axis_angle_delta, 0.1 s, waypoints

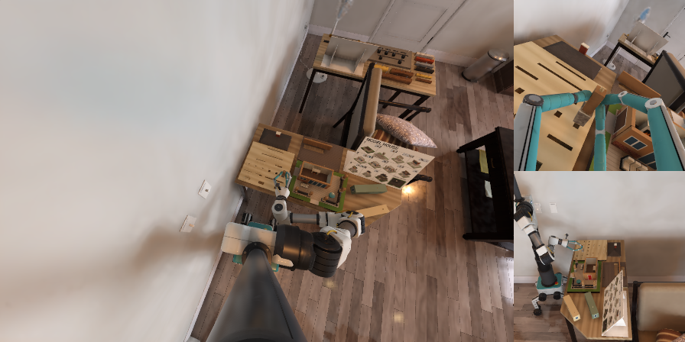R 452 -98 150, 92 -3 -38, -4 -100 0, 10, tips 0 -19 199, 6 5 197, -6 5 197. Base. Camera 29 4 1212, 35 7 -93, 20 -98 0

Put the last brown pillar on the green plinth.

position: -2.1 -9.6 1.6; rotation: 0.07 -0.73 0.68 0.9; gripper: 0.0; thumb: 0.0 2.0 -0.7; index: 0.0 -1.3 -0.3; middle: 0.1 -1.4 -0.3
base: 0.0 0.0 0.0
